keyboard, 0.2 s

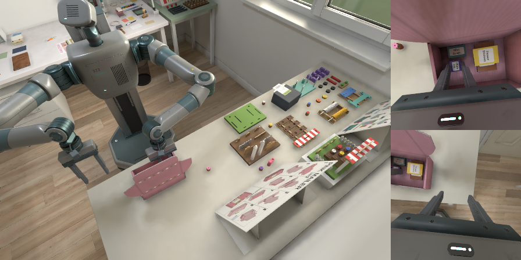R -473 794 372, 12 97 -23, -87 0 -49, 78. L -185 921 453, 13 97 -23, -88 0 -48, 33. Base. Camera 941, -5 80 60, 100 6 0

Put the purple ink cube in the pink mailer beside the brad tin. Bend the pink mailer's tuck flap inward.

L> d1 w1 x11
